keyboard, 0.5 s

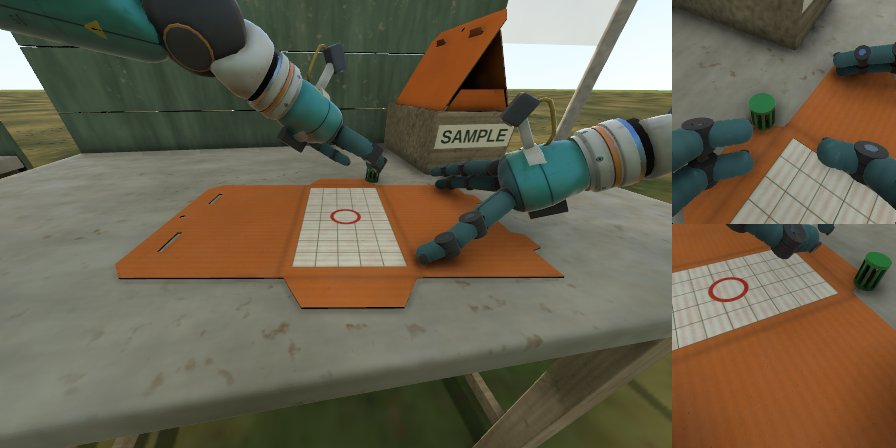R 119 139 267, -77 52 38, 41 -5 91, 126, tips 0 -102 126, 12 102 129, -12 102 129. L 41 99 348, 66 61 45, 56 1 -83, 40, tips 0 30 130, 12 -27 131, -12 -27 130. Base. Head 0 32. Camera 967, 0 52 85, 100 0 0

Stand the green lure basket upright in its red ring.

L> d9 f2 w24 q1 j1 z3
